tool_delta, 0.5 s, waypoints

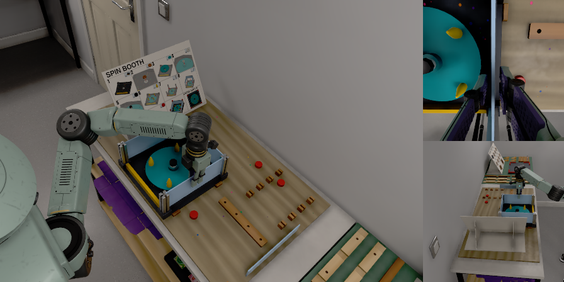R 25 897 639, 0 100 0, 65 0 -76, 18. Base. Camera 1023, 7 74 67, 100 -9 0

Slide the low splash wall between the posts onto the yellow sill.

R500502454500500500503
